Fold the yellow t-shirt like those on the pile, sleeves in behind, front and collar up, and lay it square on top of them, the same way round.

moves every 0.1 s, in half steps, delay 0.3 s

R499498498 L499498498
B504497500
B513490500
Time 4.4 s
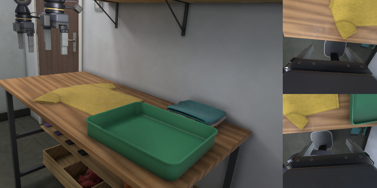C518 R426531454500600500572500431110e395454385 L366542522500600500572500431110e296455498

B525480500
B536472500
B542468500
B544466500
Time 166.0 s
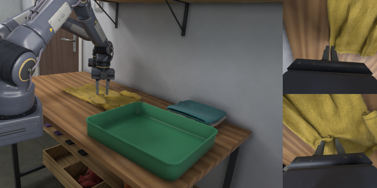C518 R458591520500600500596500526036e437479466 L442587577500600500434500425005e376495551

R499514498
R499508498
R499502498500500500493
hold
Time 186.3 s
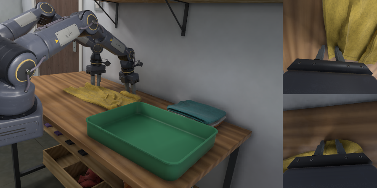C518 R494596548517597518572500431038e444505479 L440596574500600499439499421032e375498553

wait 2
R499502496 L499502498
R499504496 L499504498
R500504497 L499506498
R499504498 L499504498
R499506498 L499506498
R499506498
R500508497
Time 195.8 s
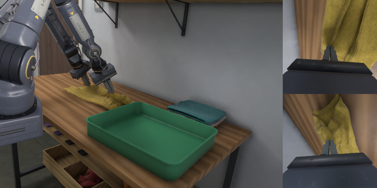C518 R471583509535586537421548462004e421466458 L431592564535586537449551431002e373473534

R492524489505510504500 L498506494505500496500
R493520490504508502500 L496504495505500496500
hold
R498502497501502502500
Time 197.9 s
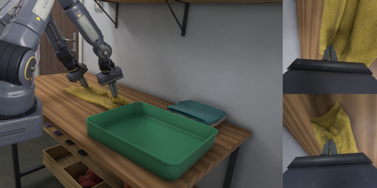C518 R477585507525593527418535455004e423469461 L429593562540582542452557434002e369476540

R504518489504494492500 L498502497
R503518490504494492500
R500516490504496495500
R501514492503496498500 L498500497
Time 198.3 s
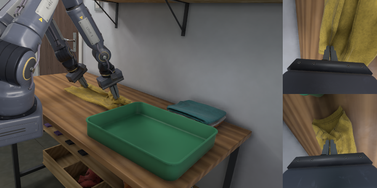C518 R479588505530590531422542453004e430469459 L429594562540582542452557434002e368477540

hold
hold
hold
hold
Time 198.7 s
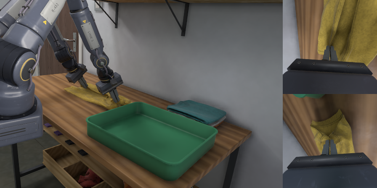C518 R479592503532588534425546451004e437470457 L428594561539582542452557434002e368477541

R499500498500500497500
hold
R498498497500500500500
hold
R500498497
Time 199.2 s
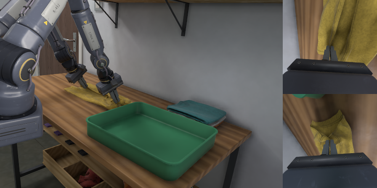C518 R479592503533588534426546451004e436470457 L428594561540582542452557434002e368477541

hold
hold
hold
hold
hold
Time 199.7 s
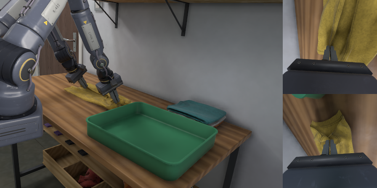C518 R479592503532588534426546451004e436470457 L428594561540582542452557434002e368477541

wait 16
L502498499
R499500498500502497500 L503498500
L501500502
R499500498500500500514 L501500502500500500513
hold
hold
hold
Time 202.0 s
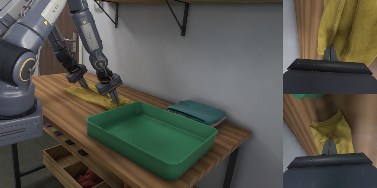C518 R479592503533588534426547452004e436470457 L429595562539582541452557433002e369477541

hold
hold
R499498498500500500508 L499498498500500500507
R498494497 L498496497
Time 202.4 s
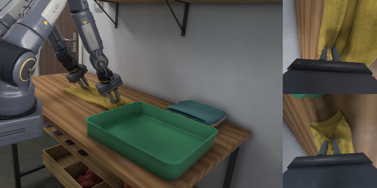C518 R479592503533588534426547452018e436470457 L429594562539582541452557434015e369477541

R495490496 L495496494
R491490494 L494494492
R490492493 L494494492
R491494492495500506500 L494498492493500508500
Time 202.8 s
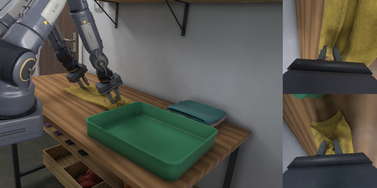C518 R479591503533588534426546452026e435469457 L429594562539582541452557433022e368477540

R494498492488500511500 L494500492486502515500
R495498494490500510500 L497500492485502514500e541474449
R496498495492500506500 L496498495490500510500e543480450
R496498495492500506500 L495498496492498509500e534486459
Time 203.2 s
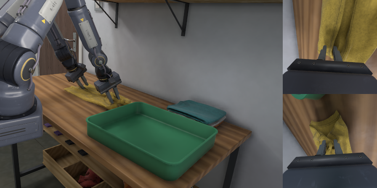C518 R477590502529591530424541450026e431469458 L427594560535586537448551431022e371474536

R496498495493500508500e480508517 L495498496492498509500
R496498495492500509500 L499500496492500509500
R495496494490500510500 L497502492487500512500
R492496493487500512500 L491502492480500517500
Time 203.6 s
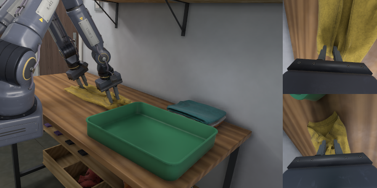C518 R476590501524594525422534448026e426470461 L427593560529591531445542427022e377470527

R492496493485500514500 L490502490479500518500
R494496492484500515500 L492502489478500521500
R496496491484500515500 L492500489478502521500
R494498492485500514500 L493498490480502517500
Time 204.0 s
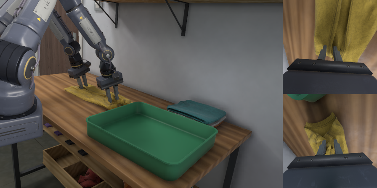C518 R475589500516597516419522445026e423472464 L426594559518596519442526423022e369474538

R493500490 L493498490489500508500
R493494490495500504504 L492492489494500505508
R488476487492500509500 L486476485492500509500
R485458484488500511500 L486460485488500511500
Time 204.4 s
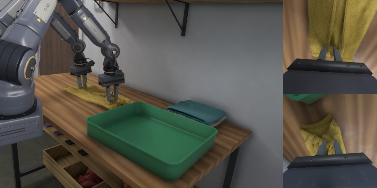C518 R474589499507600506418509444026e422475467 L425594557506600506439509421022e367479543

R486446485493500508500 L488446484
R487442482 L487442482
R483446470 L488448484
R482452463 L490458487
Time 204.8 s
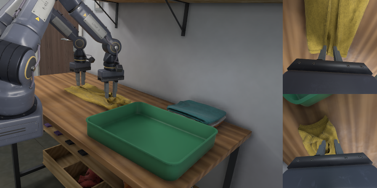C518 R471582496501600500418501443030e420472465 L422587554501600500439500421030e363476542

R482464466 L493468490
R485472474 L495476494
R491480482 L496484495
R496488488 L498488497
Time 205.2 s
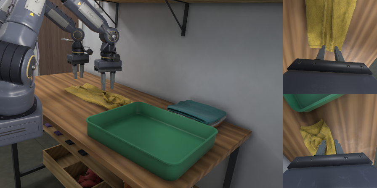C518 R468571490501600501418501443030e415464456 L420578552501600500439501421030e358471538

R497496492
hold
R499498498
hold
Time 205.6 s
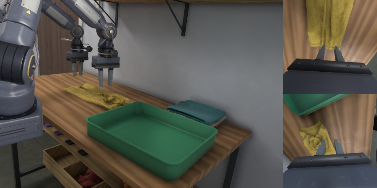C518 R466569487501600500418501443030e414462453 L419575551501600500439500421030e357470537

R500500500
R499504508500498500500
R499508518500496500503
R500510527500494500500
R500512530500494500506
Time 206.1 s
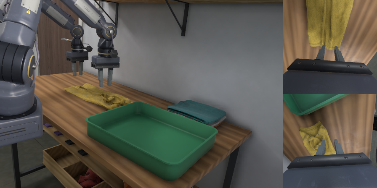C518 R466569488501600500418501443030e414463454 L419575551501600500439500421030e357470537

R499514531500494500500
R499516531500492500506
R502516529500490500500
R501516524501492502500
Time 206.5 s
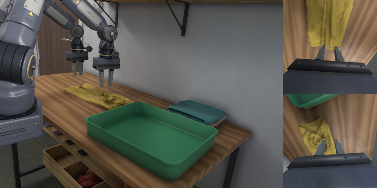C518 R466572495501600500420500439036e415466459 L419575552501600500439500421030e357470537

R500516520
R500516517
R499516516
R500514510
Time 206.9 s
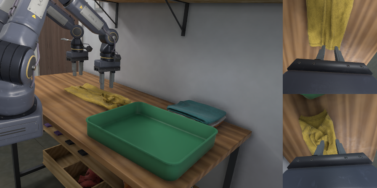C518 R467576501500600500424500435038e417470463 L419575552501600500439500421030e357470537

R500510507
R501506504
R500502500
hold
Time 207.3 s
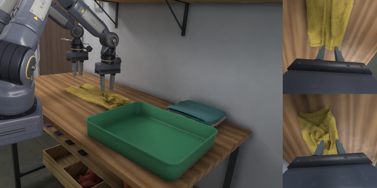C518 R467579504500600500424500435038e417472466 L419575552501600500439500421030e357470537

hold
R502508499
R503516500
R503524500
R502530499
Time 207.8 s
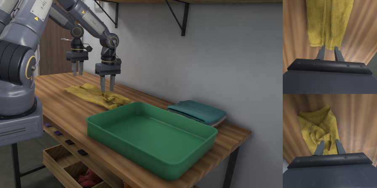C518 R467580504500600500424500435038e418473466 L419575552501600500439500421030e357470537

R500536497
R500536497500498500500
R500532497
R500526497
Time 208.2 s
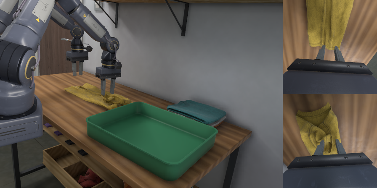C518 R467586505500600500424500435038e420476469 L419575552501600500439500421030e357470537

R499514498
hold
hold
R500498497500500500494
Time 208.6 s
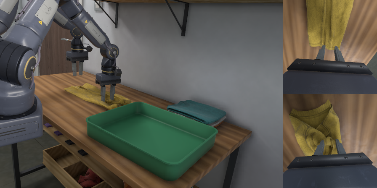C518 R468592505500600500424500435038e422479472 L419575552501600500439500421030e357470537

hold
hold
R499500498
hold
hold
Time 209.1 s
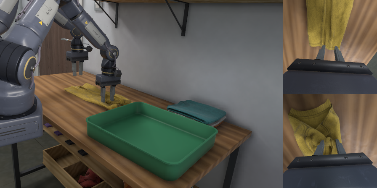C518 R468592505500600500424500435032e422479472 L419575552501600500439500421030e357470537

R500498497502500499493
hold
hold
hold
R499498498500500500492
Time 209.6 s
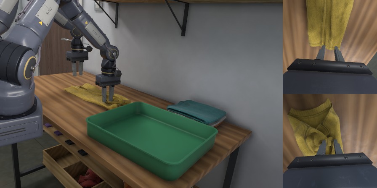C518 R468593504500600500424500435025e422479471 L419575552501600500439500421030e357470537

hold
hold
hold
R499500498500500500494
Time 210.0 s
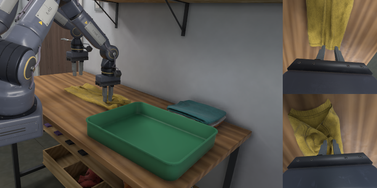C518 R467592505500600500424500435017e421479471 L419575552501600500439500421030e357470537

hold
hold
R499498496
R499498496500500500497
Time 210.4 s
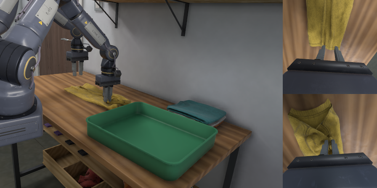C518 R467593505500600500424500435011e421479472 L419575552501600500439500421030e357470537

R500498497500500500497
hold
hold
R499500498500500500495
hold
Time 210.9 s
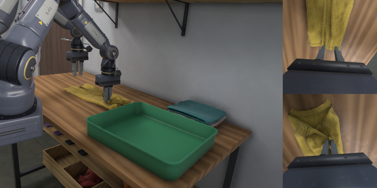C518 R467592504500600500424500435007e421479471 L419575552501600500439500421030e357470537

R498498497
hold
hold
hold
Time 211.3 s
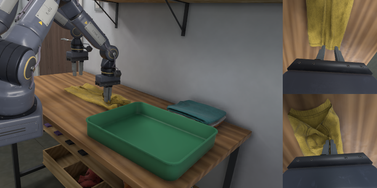C518 R467593504500600500424500435004e421479472 L419575552501600500439500421030e357470537

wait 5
R499496498502504499500
R497492500504510495500
R496488501504514492500
R493486500504514492500
R493488500504516489500
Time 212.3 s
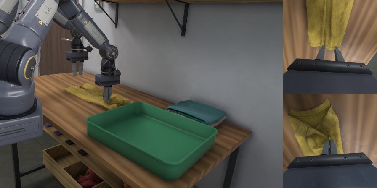C518 R467592504502600501422502437004e420478471 L419575552501600500439500421030e357470537

R491490502504518489500
R490492503504518489500
R490492503507518490500
R487494502507518490500
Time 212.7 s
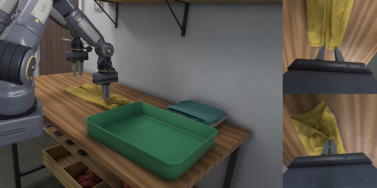C518 R465590505509600503416509447004e413477471 L419575552501600500439500421030e357470537

R486494505506516491500
R488496504504512492500
R490498503504510495500
hold
